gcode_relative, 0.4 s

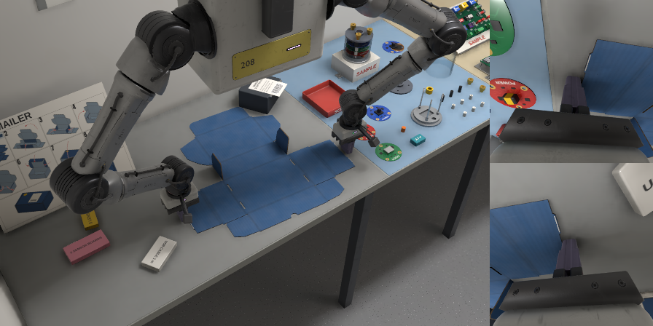R -15 -231 838, 0 1 -100, -2 -100 -1, 0. L -1 345 837, 0 0 -100, -2 -100 0, 0. Base. Camera 1056 -610 2151, -62 34 -70, 50 87 -2

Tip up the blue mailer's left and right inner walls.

T1 G91 G1 X0.5 Y7.5 Z-4.4 A0.0 B0.0 C0.0 S0.4
T2 G91 G1 X-0.3 Y-7.3 Z-4.4 A0.0 B0.0 C0.0 S1.3
